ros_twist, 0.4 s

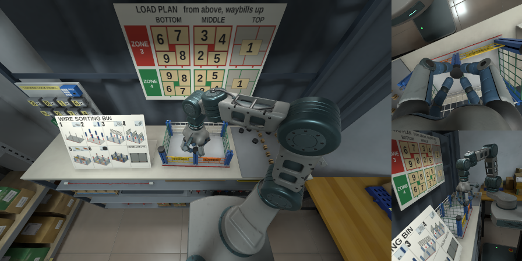R 359 173 1023, 0 0 -100, 91 42 0, 32, tips 0 -26 156, 24 0 156, 0 25 156, -25 0 156. Base. Camera 17 165 1552, 65 2 -76, 2 -100 0

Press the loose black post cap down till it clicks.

twist: {linear: {x: 0.000, y: 0.000, z: -0.029}, angular: {x: 0.00, y: 0.00, z: 0.00}}
gripper: {position: 0.029}
thumb: {thumb_x: 0.000, thumb_y: 0.009, thumb_z: 0.001}
index: {index_x: -0.005, index_y: 0.000, index_z: 0.003}
middle: {middle_x: 0.000, middle_y: -0.007, middle_z: 0.003}
ring: {ring_x: 0.006, ring_y: 0.000, ring_z: 0.003}
cmd_vel: {linear: {x: 0.000, y: 0.000}, angular: {z: 0.000}}
